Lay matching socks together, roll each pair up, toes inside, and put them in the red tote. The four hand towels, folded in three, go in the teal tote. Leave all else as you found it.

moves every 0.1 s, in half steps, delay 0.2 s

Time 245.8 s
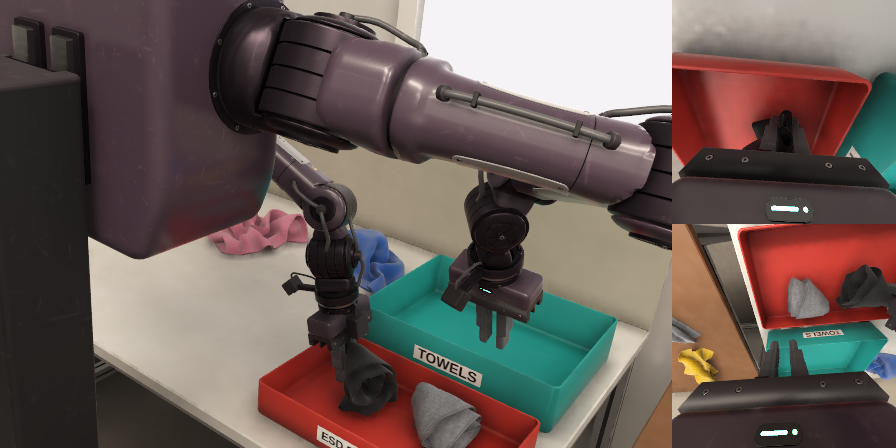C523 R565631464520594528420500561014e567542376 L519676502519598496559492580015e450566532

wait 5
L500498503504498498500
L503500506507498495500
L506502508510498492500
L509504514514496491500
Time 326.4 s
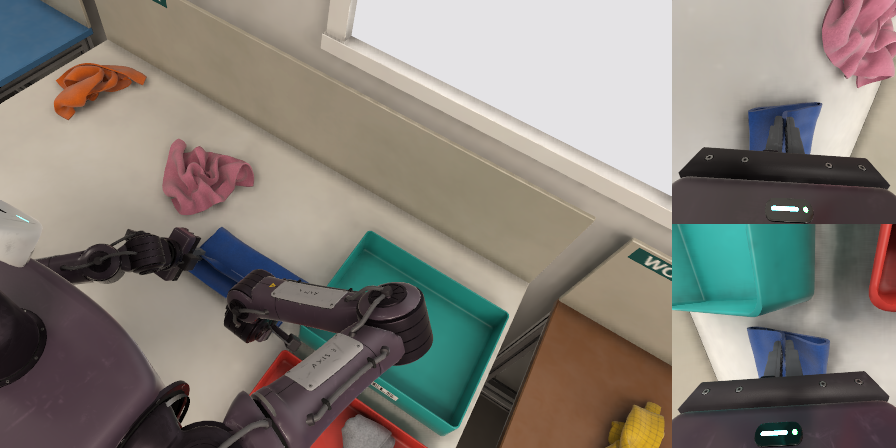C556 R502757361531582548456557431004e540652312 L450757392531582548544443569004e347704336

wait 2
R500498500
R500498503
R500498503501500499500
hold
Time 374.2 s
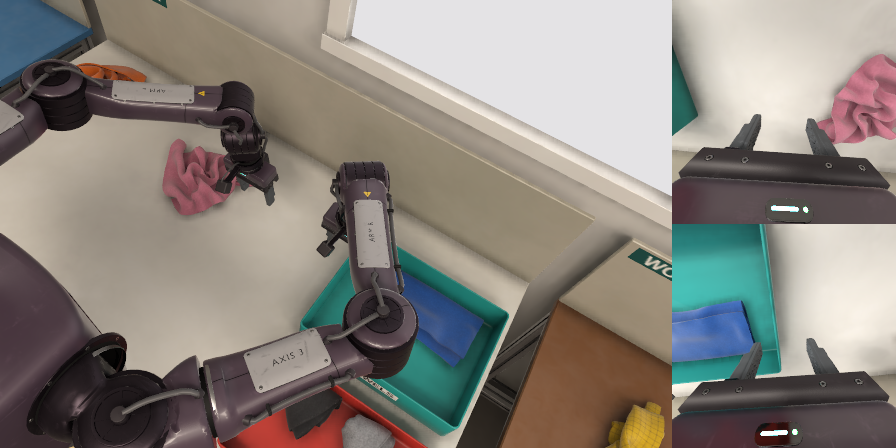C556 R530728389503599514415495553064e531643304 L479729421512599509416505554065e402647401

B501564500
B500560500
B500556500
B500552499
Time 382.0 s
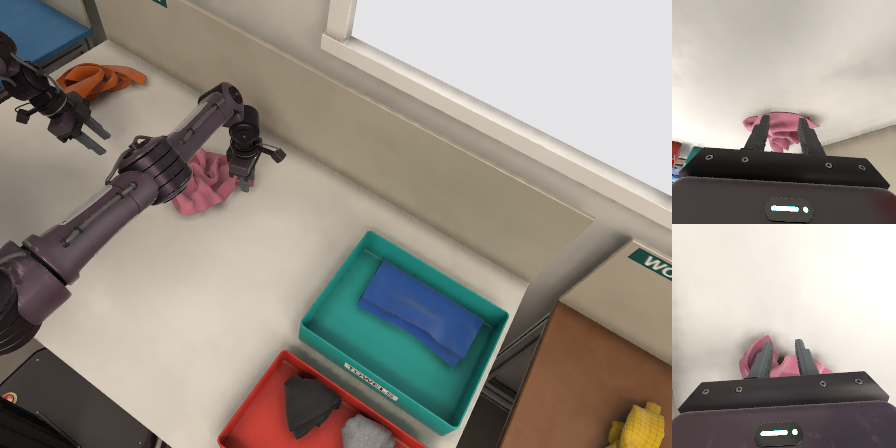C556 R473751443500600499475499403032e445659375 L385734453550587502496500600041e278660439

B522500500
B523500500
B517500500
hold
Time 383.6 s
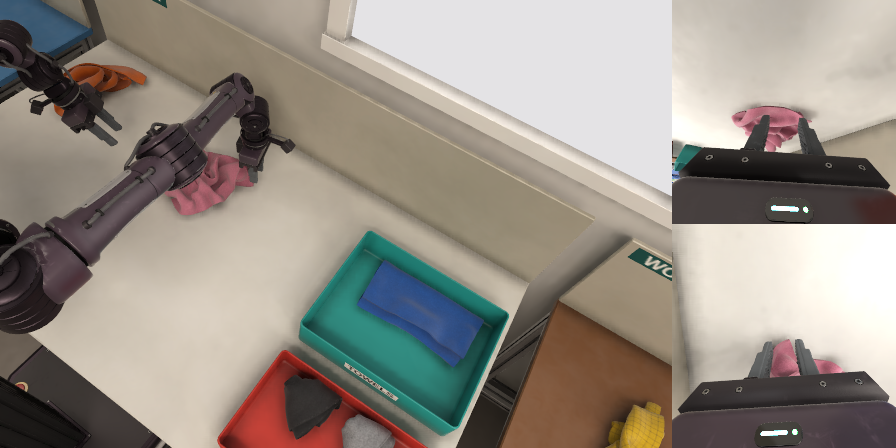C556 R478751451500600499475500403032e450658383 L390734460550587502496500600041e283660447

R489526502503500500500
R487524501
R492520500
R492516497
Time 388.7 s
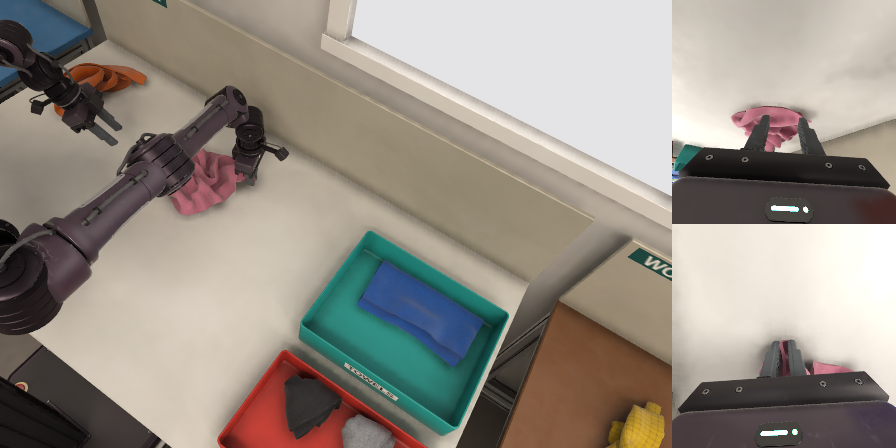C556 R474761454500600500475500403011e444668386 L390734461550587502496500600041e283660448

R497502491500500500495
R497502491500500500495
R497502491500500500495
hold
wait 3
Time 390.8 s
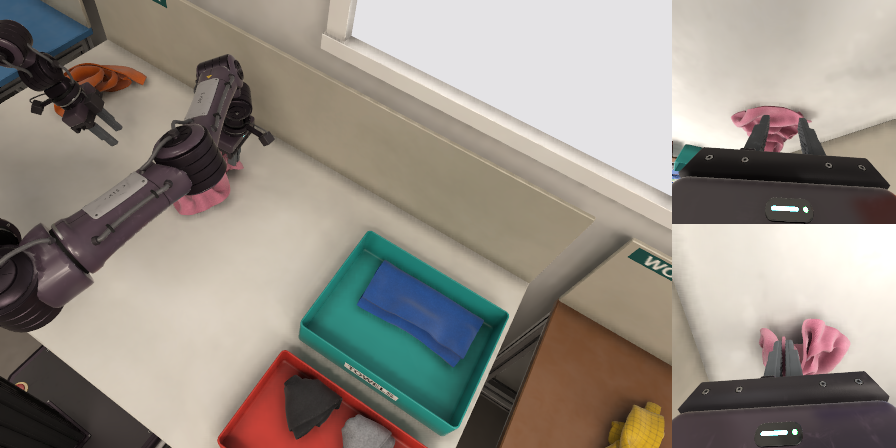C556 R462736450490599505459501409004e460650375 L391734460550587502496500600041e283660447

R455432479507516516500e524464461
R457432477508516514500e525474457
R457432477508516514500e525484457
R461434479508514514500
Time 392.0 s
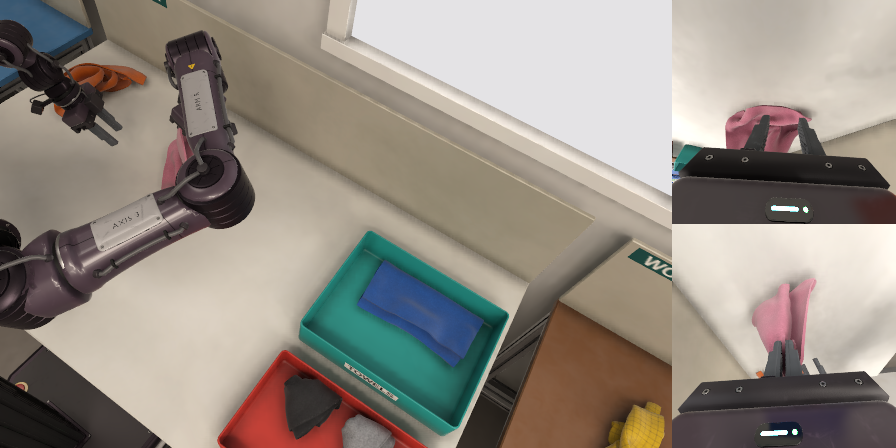C556 R443706442473594521439500421004e474639353 L391734461550587502496500600041e283660448

R499500499
R500500500
hold
R500500497
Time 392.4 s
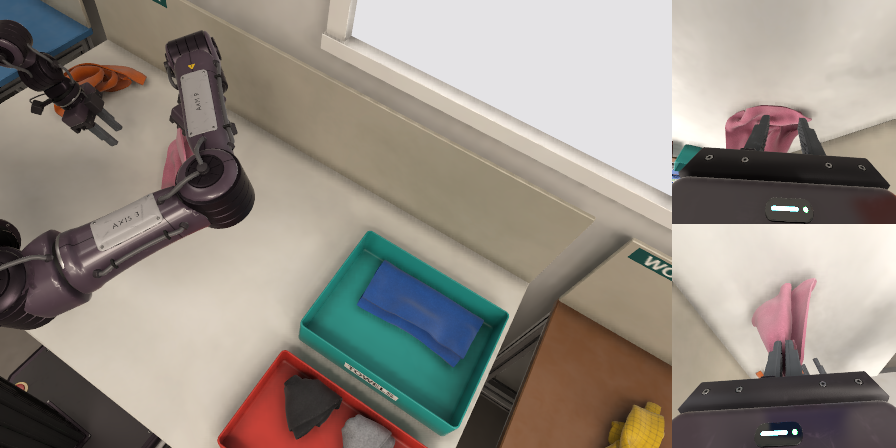C556 R443706442473594521439500421004e474639353 L391734460550587502496500600041e283660448

R500500497
hold
hold
hold
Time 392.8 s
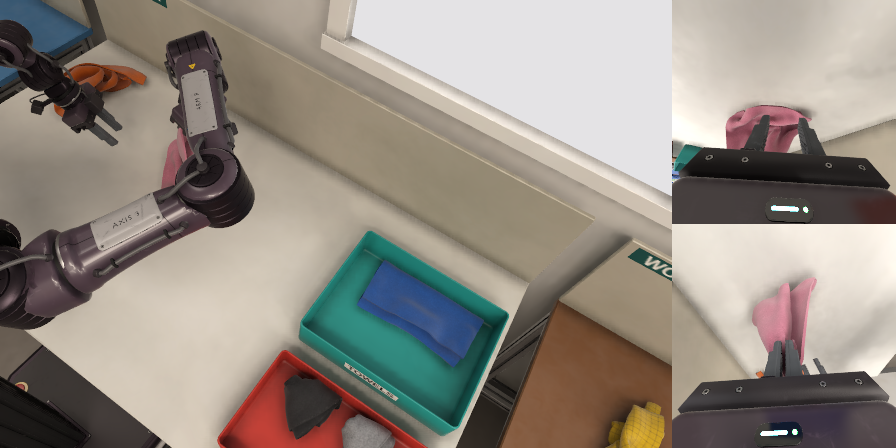C556 R443707442473594521439500421004e474639354 L391734460550587502496500600041e283660448

hold
R500492497 L500492497
R500482497e497482506 L500482497e506486503
R499470496e497468506 L500470497e506472503
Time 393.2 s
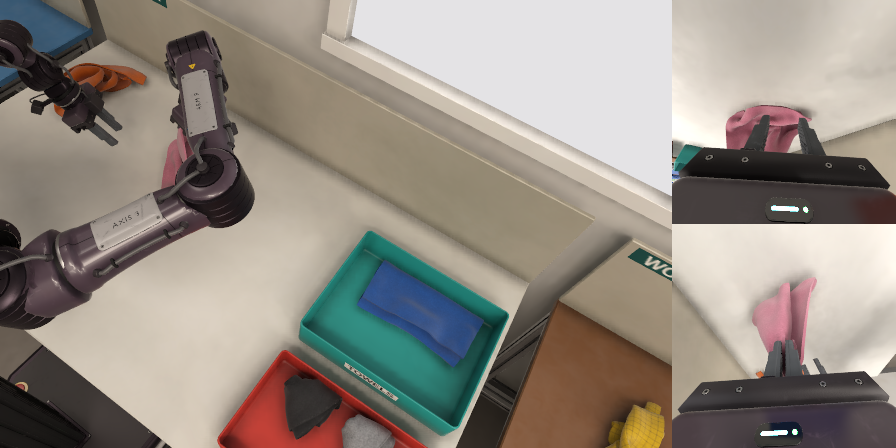C556 R443707442473594520439499421004e474639354 L391734460550587502496500600041e283660448

R499460496e497462506 L500462497e506462503
R499454496e497460506 L499454496e504460502
R500444497e496454507 L500444497e504454502
R500450497e497454506 L499450499e506456503
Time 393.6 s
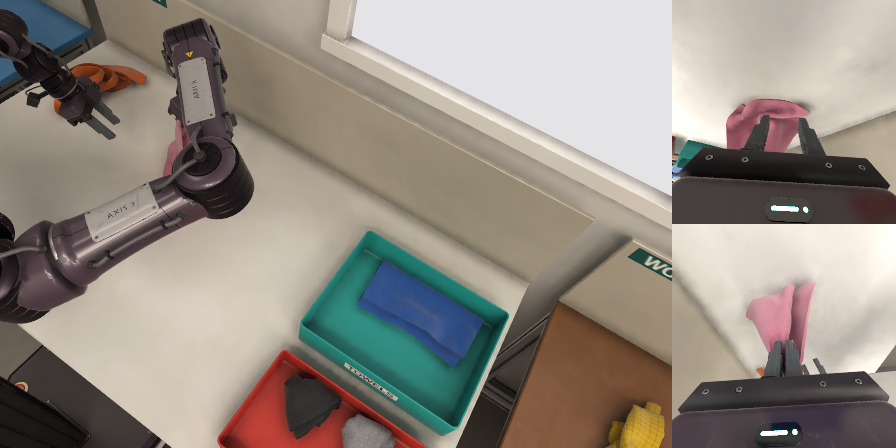C556 R443699442473594521439500421004e474633353 L391727460550587502496500600041e283655448

R500454497e497456506 L499454499e506456503
R500456497e497458506 L500458497e506458503
R500456497e497460506 L500456497e506460503
R500460497e497462506 L500460497e506462503
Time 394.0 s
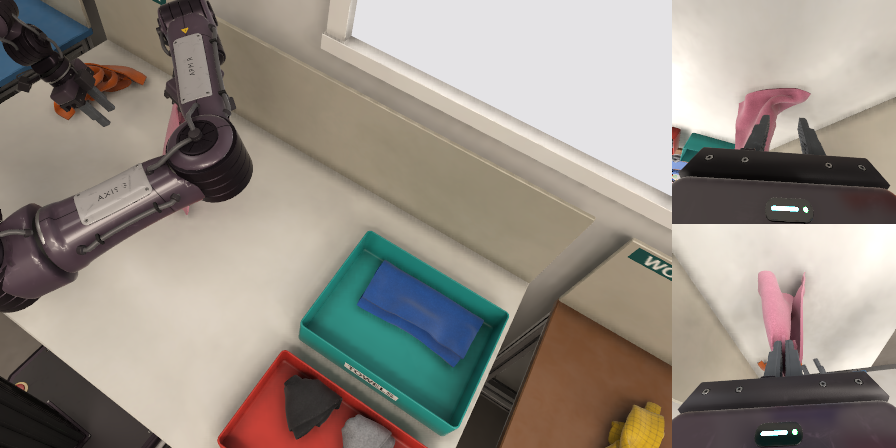C556 R443689442473594521439500421004e474622353 L391716461550587502496500600041e283645447

R500462497e497464506 L500462497e506464503
R497462497e497466506 L500464497e506464503
R497464497e498466507 L500464497e506466503
R500458497e497462506 L500458497e506462503
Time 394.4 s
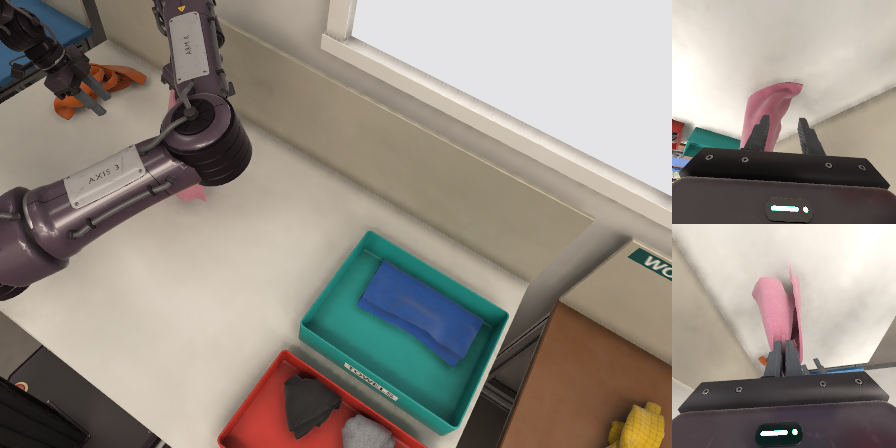C556 R444680442473594521439500421004e474614353 L391707460550587502496500600041e283636447

R500462497e497464506 L499462499e506464503
R499464496e497466506 L500464497e506466503
R499466496e498468507 L500464497e506466503
R500460497e498462507 L500460497e506462503
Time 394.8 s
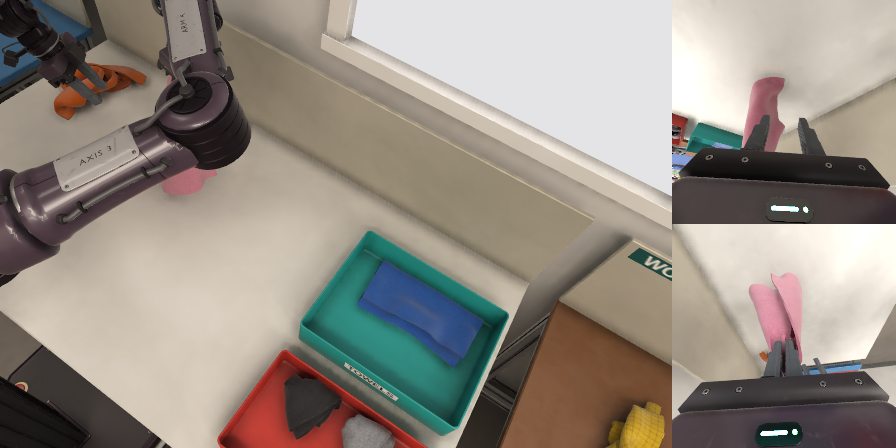C556 R443672442473594521439500421004e474605353 L391699460550587502496500600041e283628447

R500458497e497458506 L499458499e506458503
R500458497e497460506 L499458496e506460503
R499464496e498466507 L499466496e506464503
R499476496e500472506 L500476497e508470503
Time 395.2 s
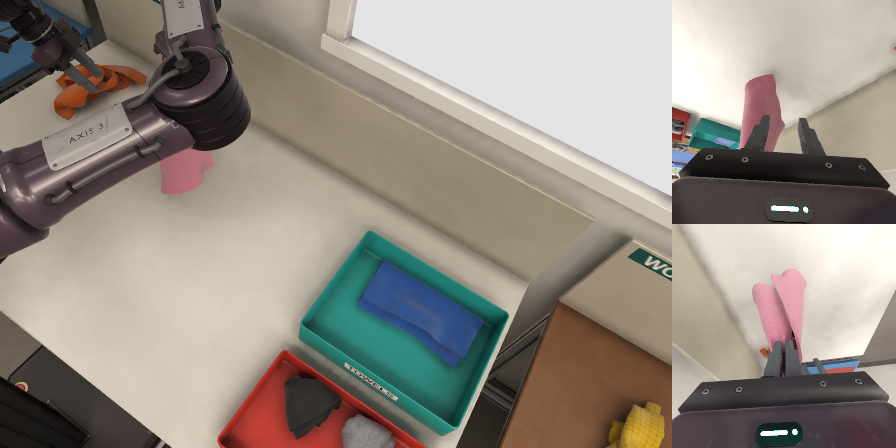C556 R443663442473594521439500421004e474597353 L391691461550587502496500600041e283619447

R502490496 L500488497
hold
R500498497
hold
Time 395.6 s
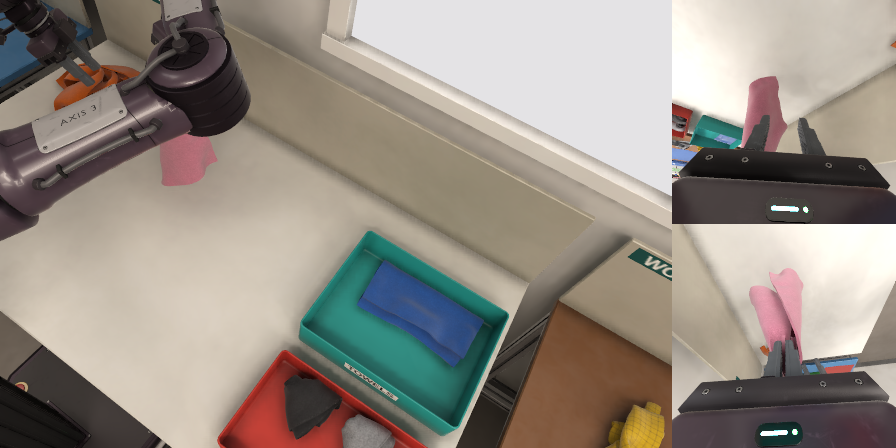C556 R444659442473594521439500421004e474591353 L391687460550587502496500600041e283613448

hold
hold
hold
hold
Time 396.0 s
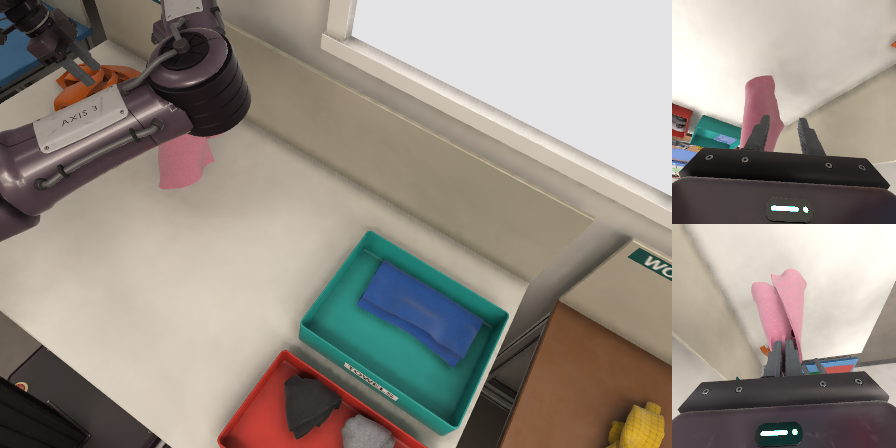C556 R443659442473594521439500421004e474591353 L391687460550587502496500600041e283613447

hold
hold
hold
hold
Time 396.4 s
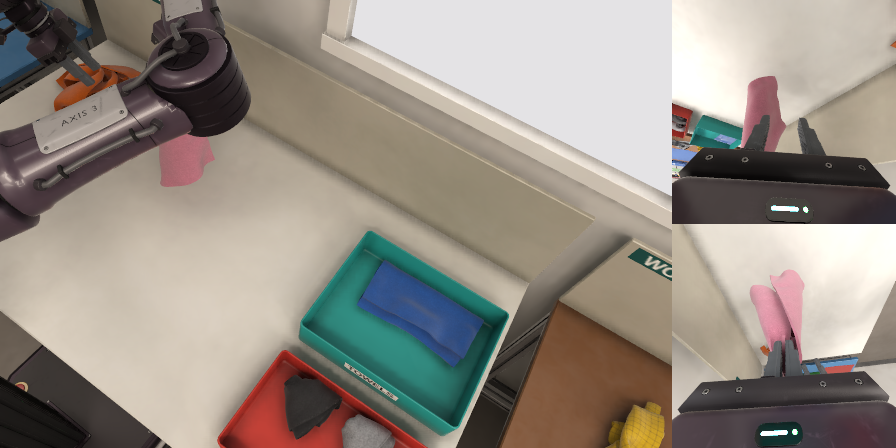C556 R443659442473594521439500421004e474591353 L391687460550587502496500600041e283613447

hold
hold
hold
hold
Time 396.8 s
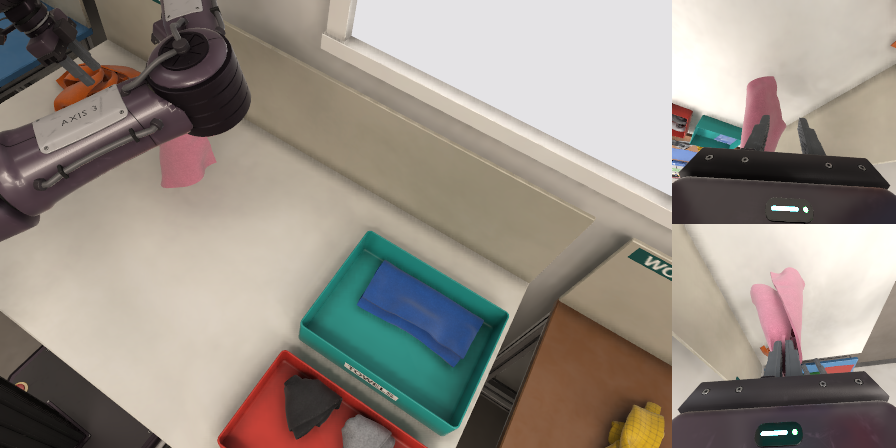C556 R443659442473594521439500421004e474591353 L391687460550587502496500600041e283613447

hold
hold
hold
hold
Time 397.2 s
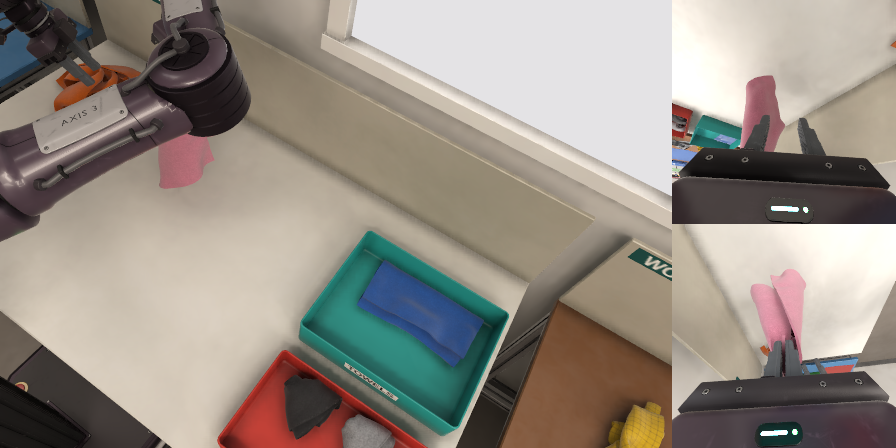C556 R443659442473594521439500421004e474591353 L391687460550587502496500600041e283613447

hold
hold
hold
hold
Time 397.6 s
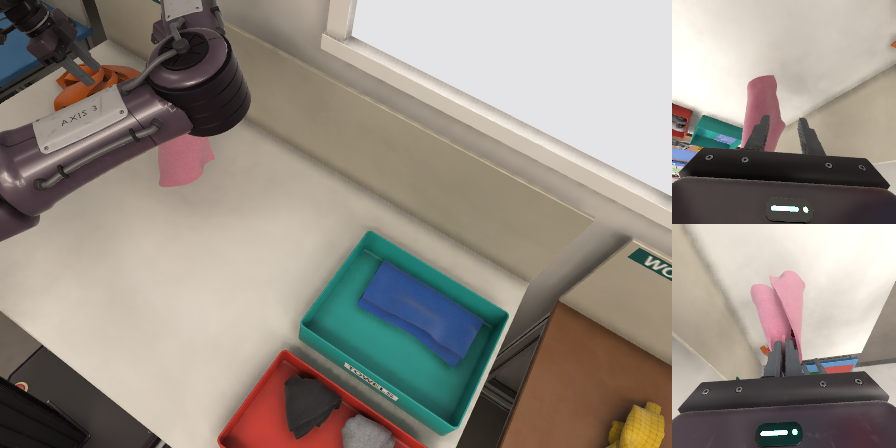C556 R443659442473594521439500421004e474591353 L391687460550587502496500600041e283613447

hold
hold
hold
hold
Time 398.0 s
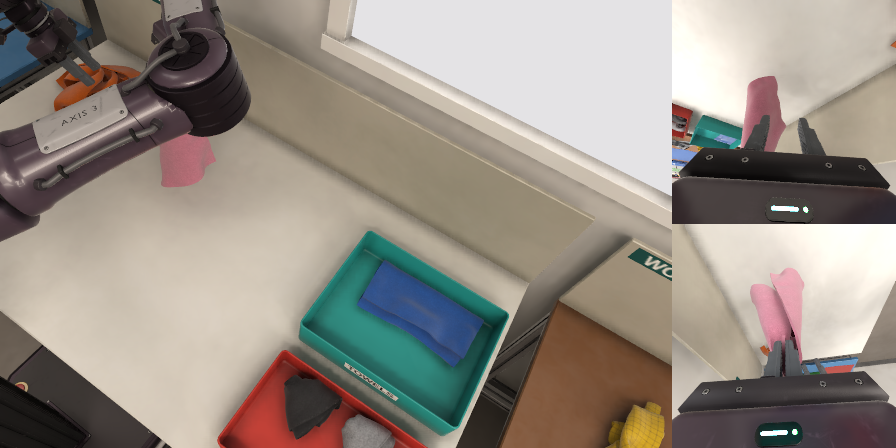C556 R443659442473594521439500421004e474591353 L391687460550587502496500600041e283613447

hold
hold
hold
hold
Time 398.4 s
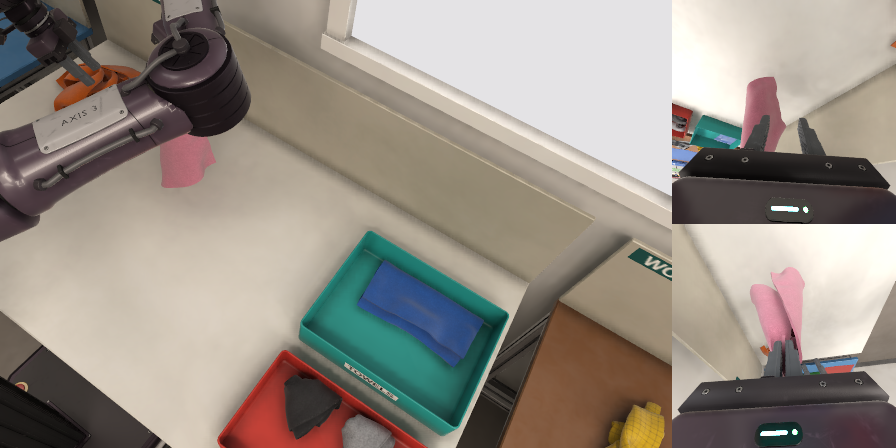C556 R443659442473594521439500421004e474591353 L391687460550587502496500600041e283613447

hold
hold
hold
hold
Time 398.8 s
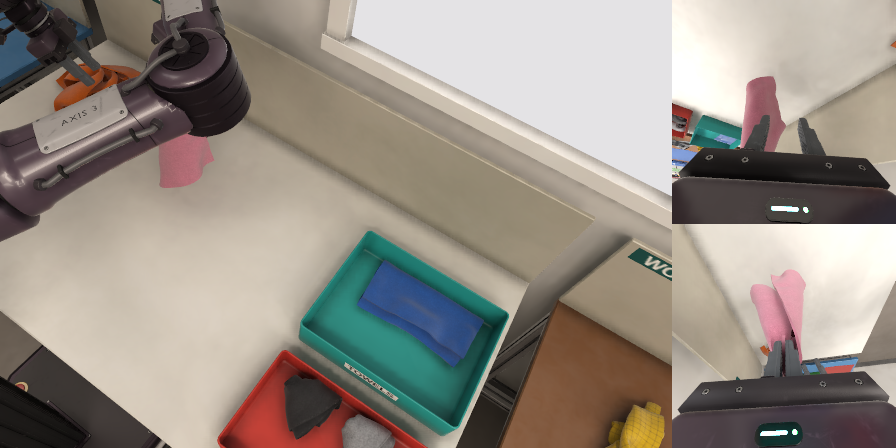C556 R443659442473594521439500421004e474591353 L391687460550587502496500600041e283613447

hold
hold
hold
hold
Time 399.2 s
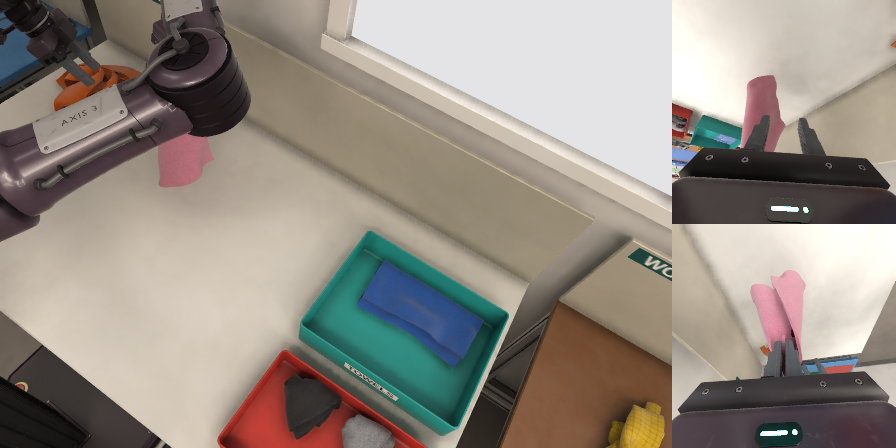C556 R443659442473594521439500421004e474591353 L391687460550587502496500600041e283613447

hold
hold
hold
hold
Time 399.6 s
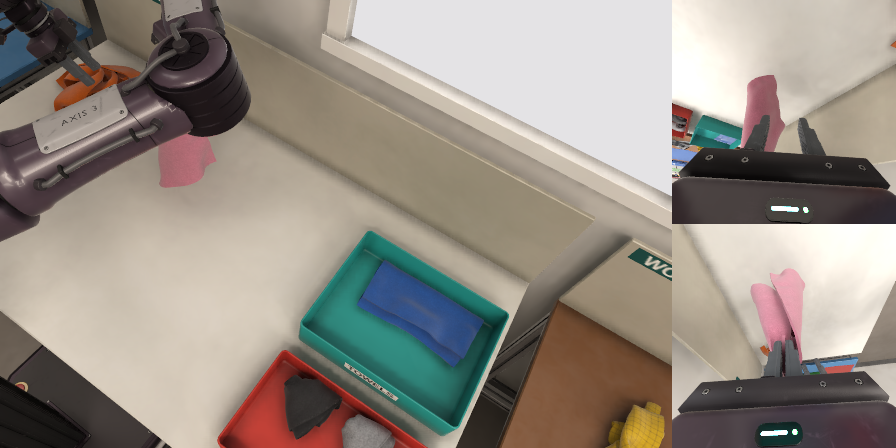C556 R443659442473594521439500421004e474591353 L391687460550587502496500600041e283613447

R502500493500508500500 L500500497501506501500
R503504489499516499500 L500500497501512504500
R508510482497524497500 L500500494500520506500
R512514475499528496500 L500502494501526507500
R515518469499530496500 L499504496503528509500
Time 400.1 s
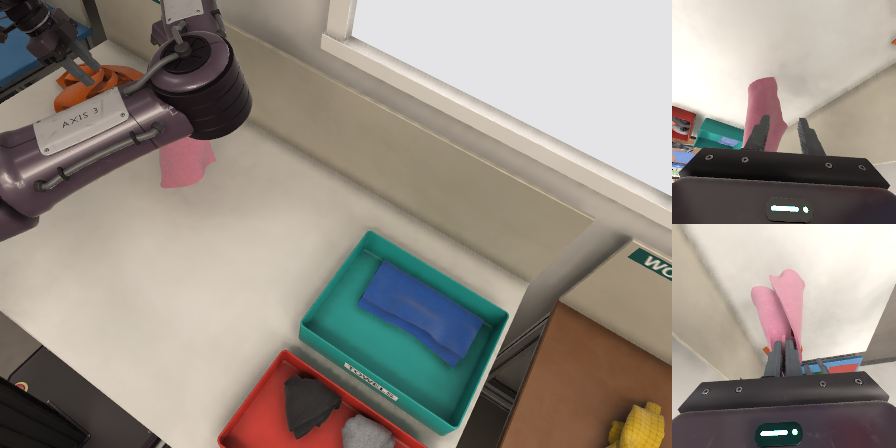C556 R444660442474594522434499425004e475592352 L391687460549587500500500600041e284613448

R518522464497528497500 L502502496503530509500
R527528456496526498500 L502502496503530509500
R531532449496524498500 L503504494503530509500
R536536442496522498500 L503506494503532509500
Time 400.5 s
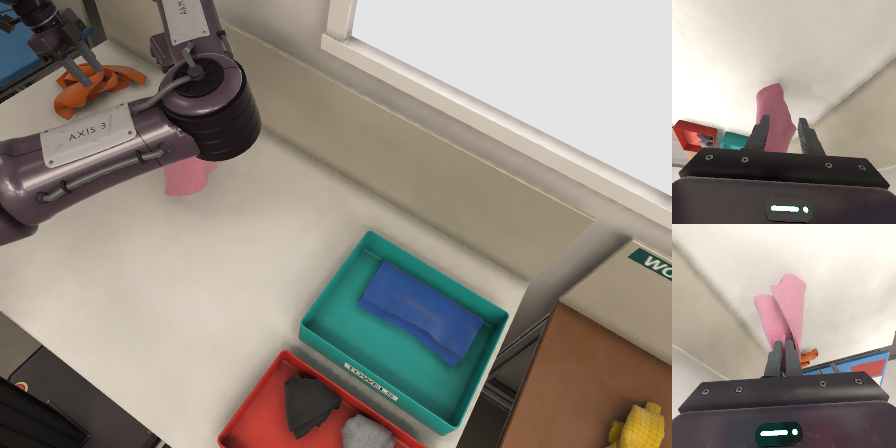C556 R447664436482595525420501440004e478595346 L391688460543590491522499598041e289612450

R540540438496520498500e517518448 L504504496503532509500e548484513
R539544439497518497500e513516452 L504504496505530509500
R536542442497518497500e511520454 L504504496505530509500
R532544440496514498500e507518461 L504506496504530507500
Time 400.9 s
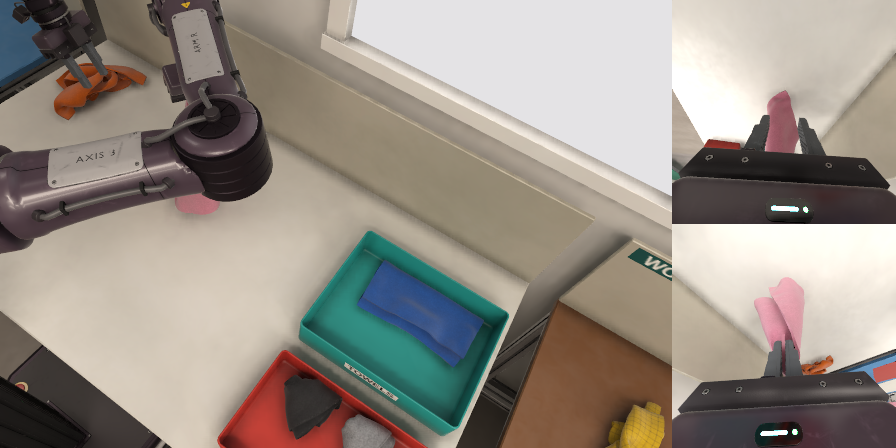C556 R456674423488596524410500457004e483600333 L392689460532593483547500588041e299609453

R529546443494510500500 L506506497505528506500
R527548444496508498500 L506506497508526506500
R526550443494508497500 L507506499508526506500
R526552443494508497500 L506506497507528507500
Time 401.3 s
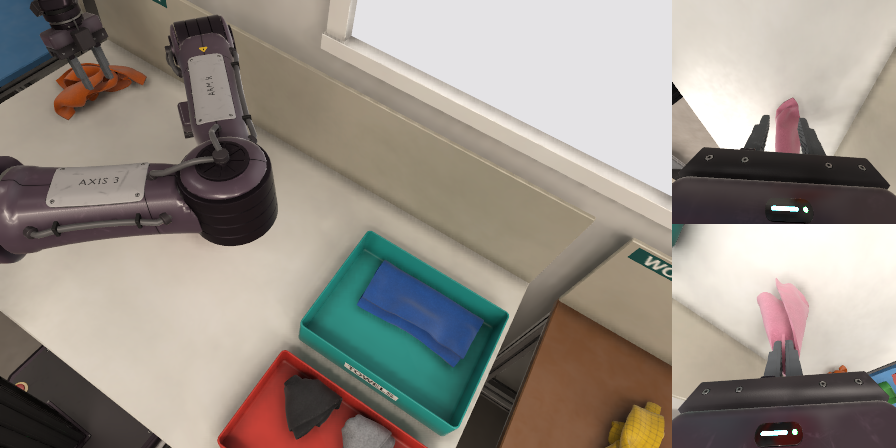C556 R463683412492597522406500465004e485603325 L393691459524595480563500577041e306607454

R524552444494508497500 L507506496505528506500
R522554444494508500500 L510506496507526504500
R519554447494506500500 L510508496508528506500
R519556450494506497500 L510508496507528504500
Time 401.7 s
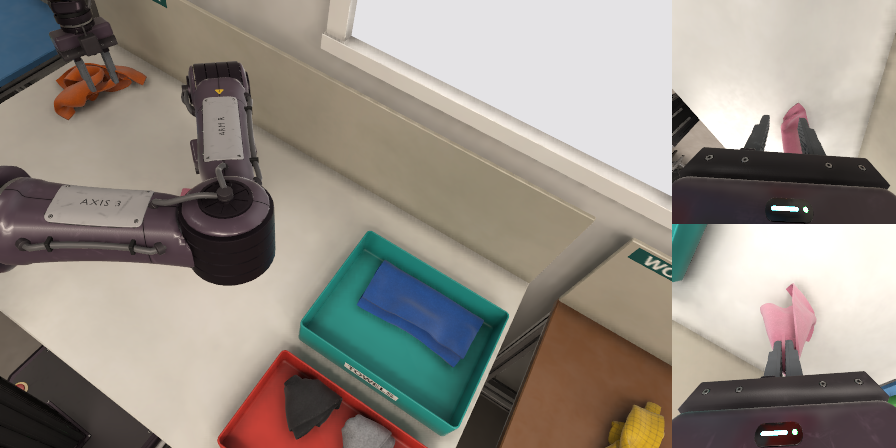C556 R470695400495598519404500471004e485607316 L395692459516597481578500562041e314605455

R517558451494504497500 L514506495508528503500
R514560451496504498500 L514508495508530503500
R514560451496504498500 L516508493508530503500
R513562452493504498500e500510497 L516508493508530503500
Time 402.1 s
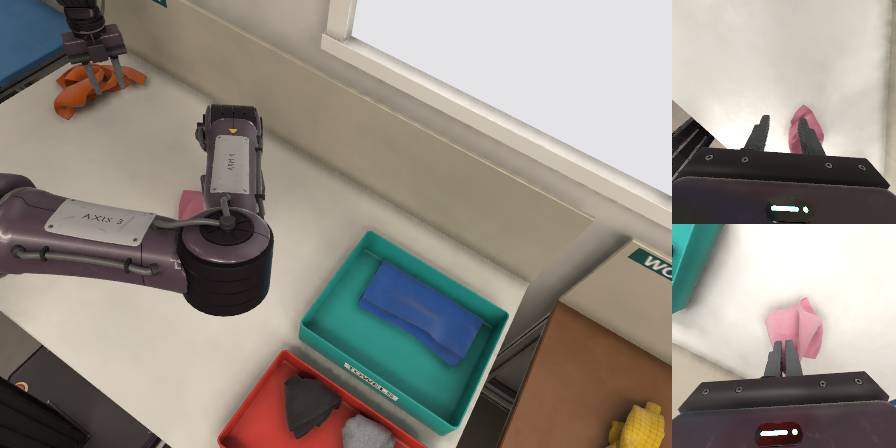C556 R474708388496599515403500475004e485612310 L398694458508598485590499544041e323604454

R511562454493504498500e500512506 L516508493508530503500
R510560458494504497500e500514503 L517508495507530502500
R510558458494502497500e500514506 L519508494508530500500
R507558458493500498500 L519506494508530500500
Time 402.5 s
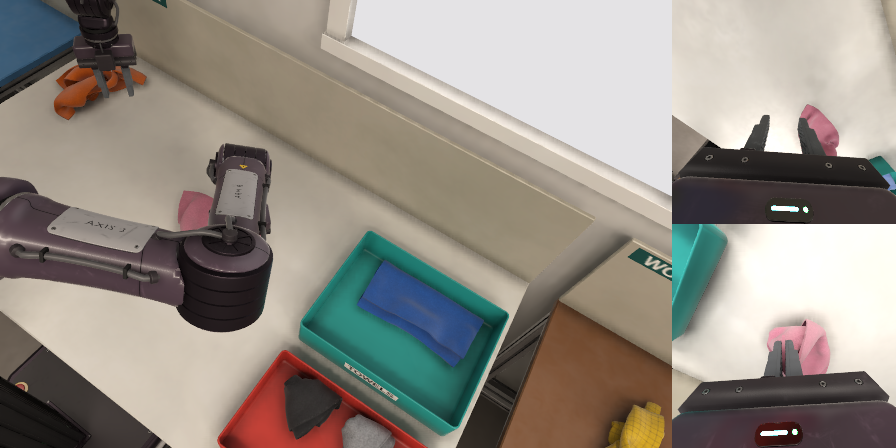C556 R478722378497599510403500478004e484615307 L403696457502599489598500522041e331602453

R506556459493500498500 L519506494508530500500
R506556459493500498500 L519508494507532499500
R504554463493502498500 L519506494507530499500
R501544472494502497500 L513504493507524499500
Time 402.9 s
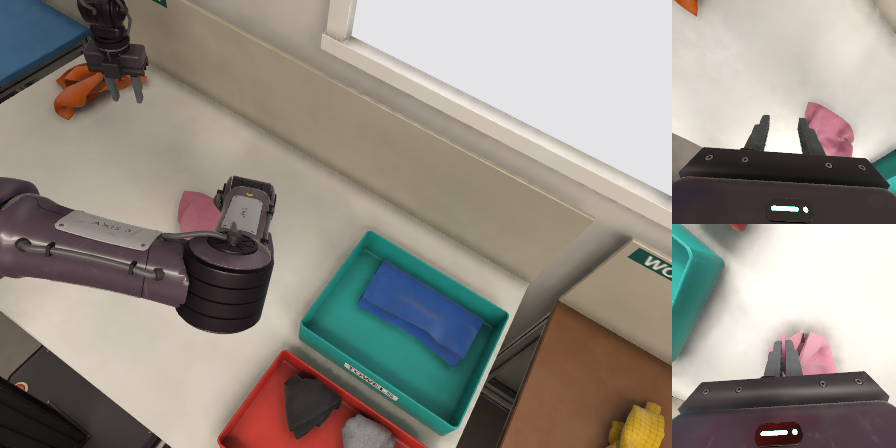C556 R480735369499600505402500478004e484618308 L408698456500600495600500498041e339601451

R501528480496500498500 L509504495504518499500
R500512489 L503502497
L499498499501502499500e513494493
R497498500 L496498498e507494496
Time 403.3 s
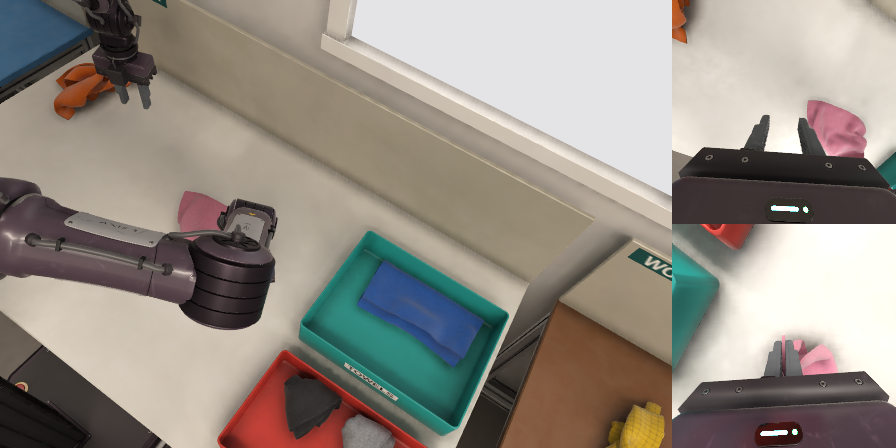C556 R482745363500600500402500479004e484622310 L412700455500600500598500479041e343601449

hold
R497498500500500500532
hold
hold
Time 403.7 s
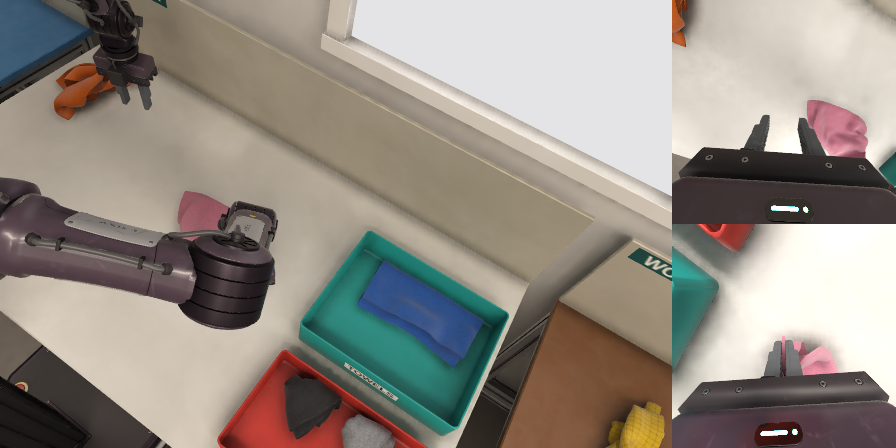C556 R482746362500600500402500479004e484622310 L412700455500600500598500478041e343600449

hold
hold
hold
hold
hold
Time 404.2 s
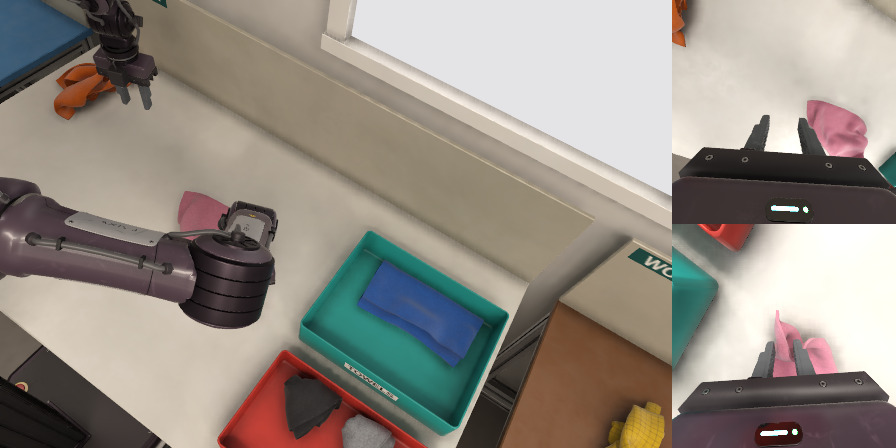C556 R482746362500600500402500479033e484622310 L412700455500600500598500478041e343600449

hold
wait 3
R496496501
hold
R496498501
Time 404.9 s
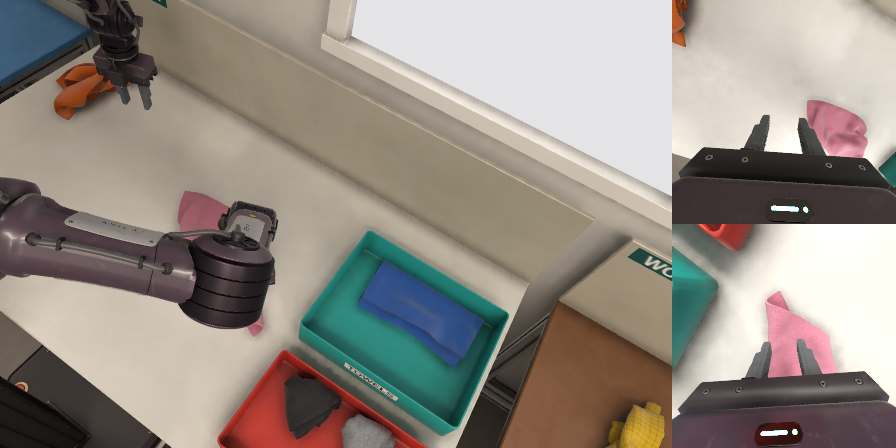C556 R482746362500600500402500479036e484622310 L412700455500600500598500478041e343600449

hold
hold
R505484487499498499500 L510510488500498500496
R511468479500494497500 L525524477500494500500
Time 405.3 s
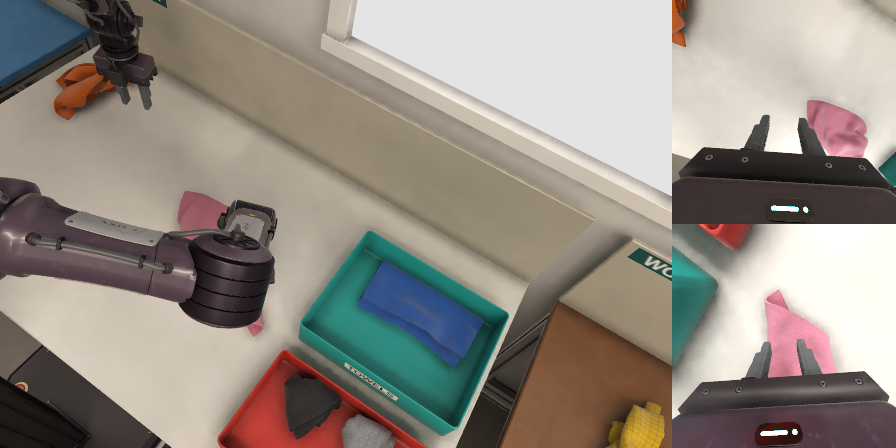C556 R481746363500600500402500479036e484622310 L412700455500600500598500478041e343600449

R512450481503488500500 L539542466500492500500
R509436486504482502500 L549554459500490500500
R503424494504478502500 L551562455500490500500
R498418504504474502500 L545566458501490499500
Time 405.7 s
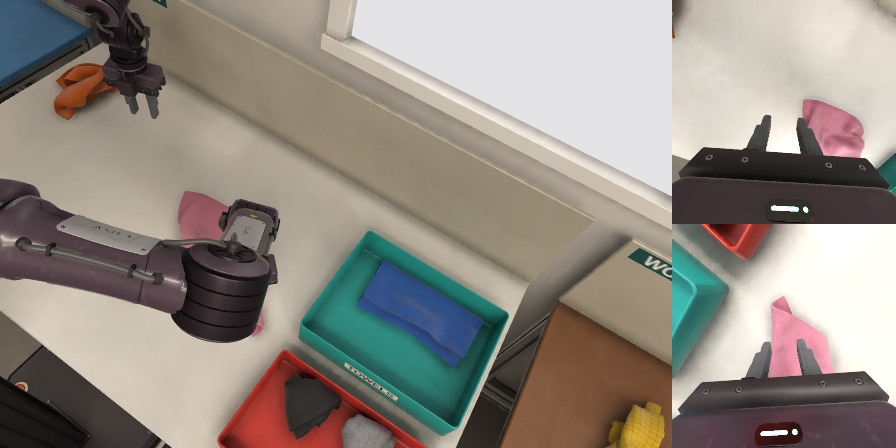C556 R484739360500600501403501474036e483619304 L417705451500600500598500482037e350604446

R497412514506474503500 L542570460501492499500
R497412520506476503500 L539570463500492497500
R497426520504480502500 L529558470499492499500
R497444517503484503500 L519542479500494500500
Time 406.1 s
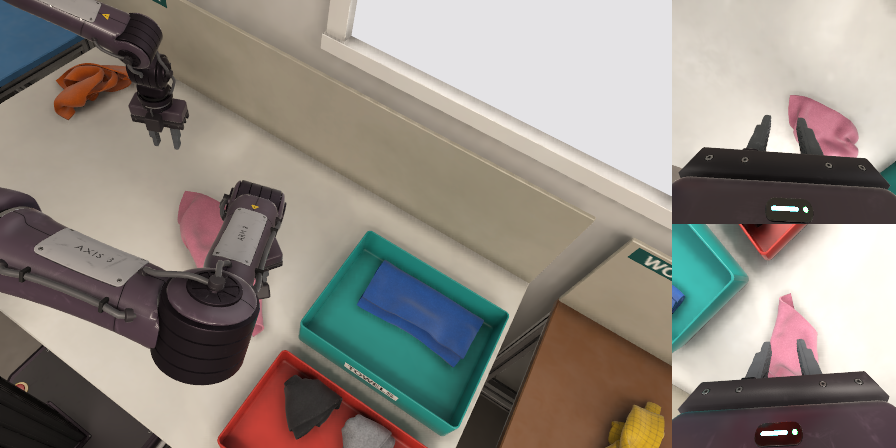C556 R485722360498600505410501457036e481614293 L429720442499600500599501489037e363616438

R497468508 L509520489501498499500
hold
hold
hold
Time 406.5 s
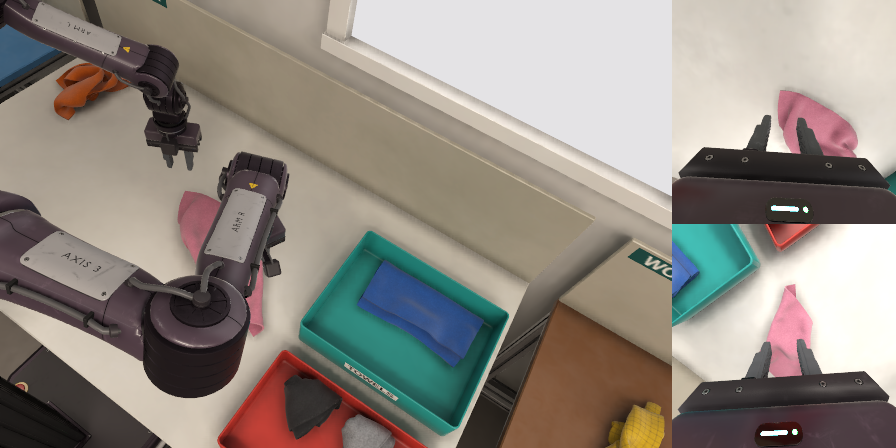C556 R485710364496600507415500447036e480612291 L435730437500600500600500493037e369624431

R497498500 L496498498
hold
L493498498
hold
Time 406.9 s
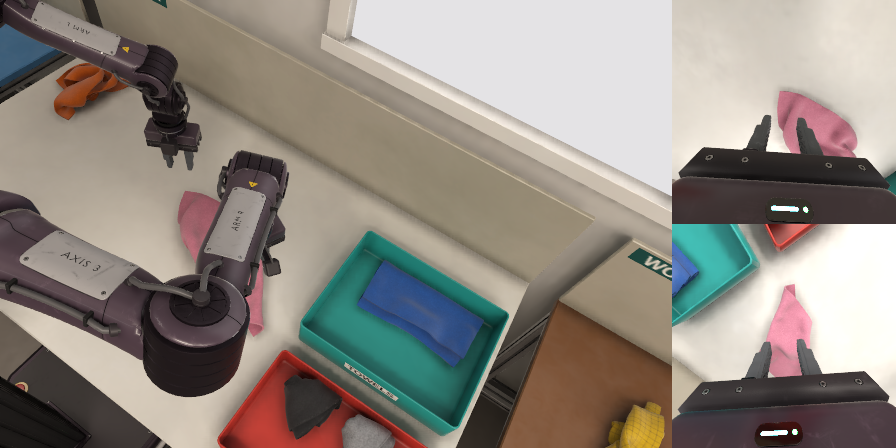C556 R484710364496600507415500447036e480612291 L434730437500600500600500493037e369624431

hold
hold
R496502498 L496502501
R497514500e503510506 L496514501e507516493
R497530500e503528506 L496532498e507534493
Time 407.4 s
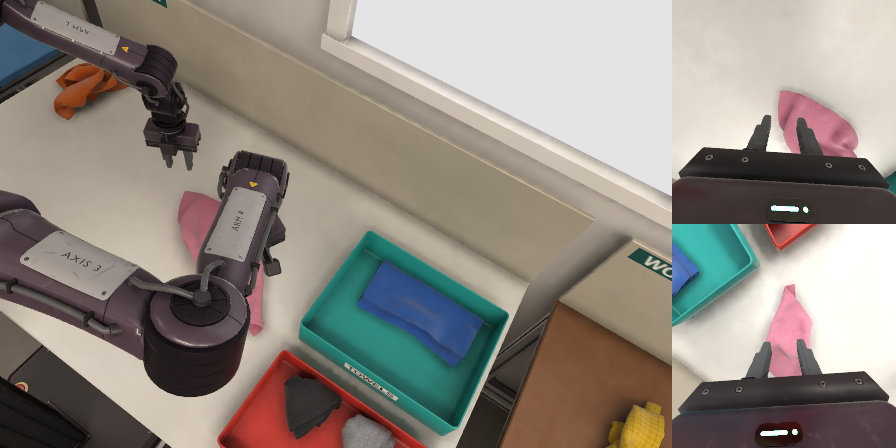C556 R485710364496600507415500447036e480612291 L434730437500600500600500493037e368624431

R497542500e503540506 L497544497e506546492
R496550498e503542506 L499548499e507550490
R497548500e503542506 L496546498e507550490
R497536500e501536504 L496536498e504542493
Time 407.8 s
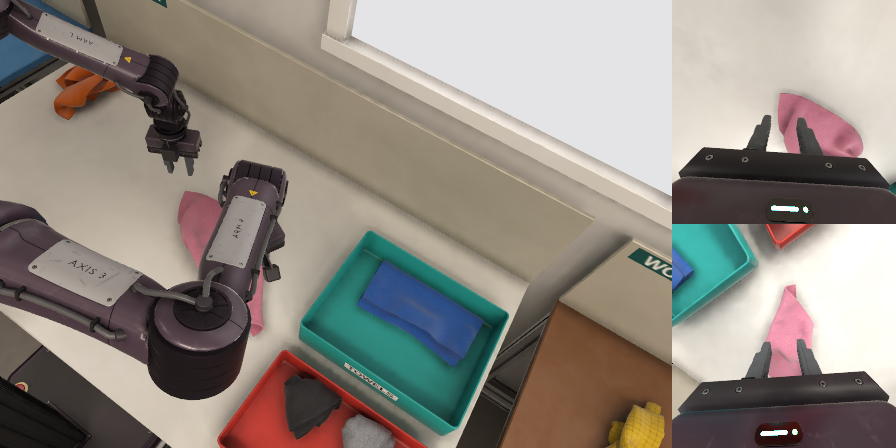C556 R484716364496600507415500447036e480618291 L434737437500600500600500493037e369630431

R496534498e501534504 L496534498e506540495
R497534500e501540504 L496536498e506542495
R499532499e501540501 L496532498e504540496
R499522499e500534500 L497520500e501530499
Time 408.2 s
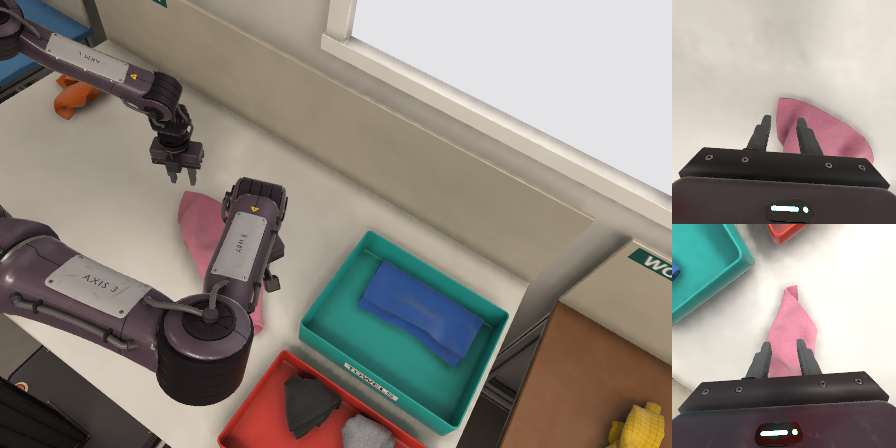C556 R484726364496600507415500447036e480626292 L434746437500600500600500493037e369639431

hold
L496498498
hold
hold
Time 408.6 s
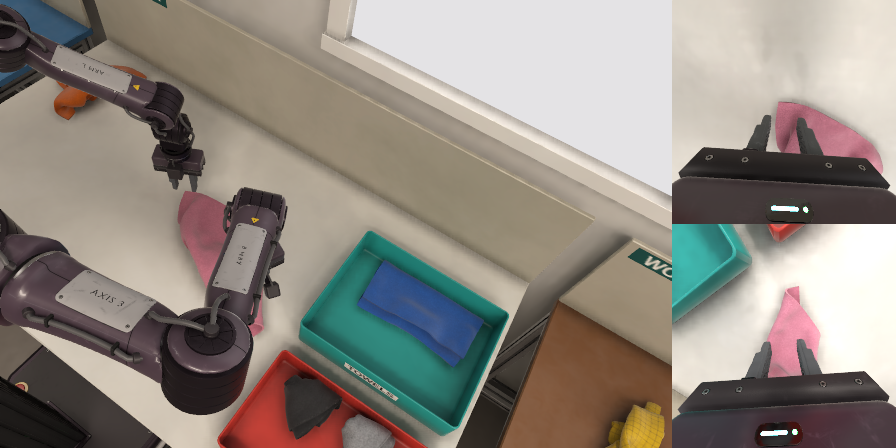C556 R485731364496600507415500447036e480633291 L434751437500600500600500493037e369644431

hold
L497510500
L500522500
R496498498 L501530499
